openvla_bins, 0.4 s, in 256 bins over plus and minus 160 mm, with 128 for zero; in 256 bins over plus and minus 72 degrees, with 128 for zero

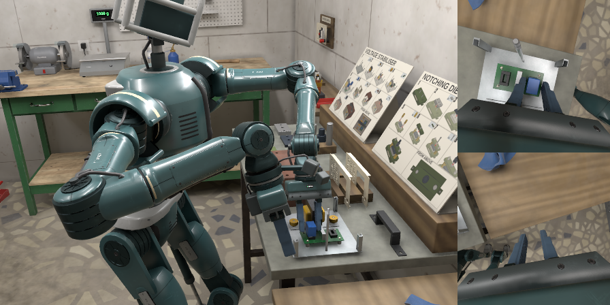R 108 171 808, 32 93 17, -1 18 -98, 27. L 210 191 1132, 7 100 4, -100 7 -6, 32. Base. Camera 1524, -4 -92 -38

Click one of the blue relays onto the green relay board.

128 128 128 128 128 128 63 128 119 124 129 127 128 76 128 128 128
